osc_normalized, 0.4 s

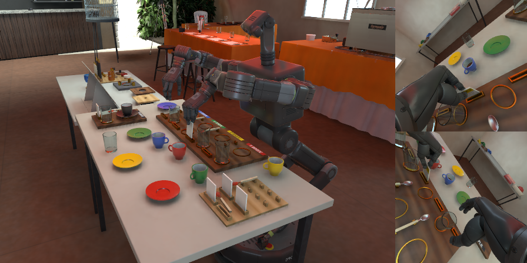R 382 -298 153, 0 0 -100, 86 51 0, 72, tips 15 3 124, 24 90 125, 6 90 125, -10 40 66, -21 39 59. L 415 -46 106, 9 1 -100, -99 -8 -9, 0, tips 15 -36 125, 17 -51 125, 6 -44 66, -10 -41 60, -21 -40 54. Base. Camera 965 1096 622, -42 -81 -40, -89 45 1

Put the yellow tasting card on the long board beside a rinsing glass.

[0.000, 0.000, 0.000, 0.000, 0.000, 0.000, -0.50, 0.000, 0.000, 0.000, 0.000, 0.000, 0.000, 0.000, 0.000, 0.000, 0.000, 0.000, 0.000, 0.000, 0.000, 0.000, 0.003, -0.001, -0.010, -0.012, 0.100, 0.042, 1.00, 0.000, 0.000, 0.000, 0.000, 0.000, 0.000, 0.000, 0.000, 0.000, 0.000, 0.000, 0.000, 0.000, 0.000, 0.000, 0.000, 0.000, 0.000]
